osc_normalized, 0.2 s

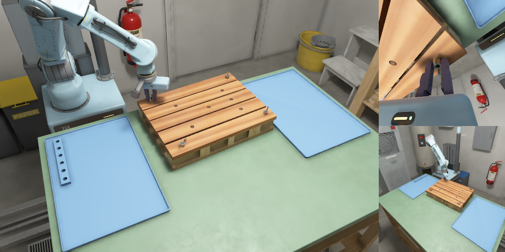R 344 278 98, -1 1 -100, -51 -86 0, 16. Base. Camera 1233 39 821, -66 30 -69, 41 91 0

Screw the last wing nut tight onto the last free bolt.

[-0.010, 0.008, 0.000, -0.011, 0.008, -0.439, 0.69, 0.000, 0.000, 0.000]
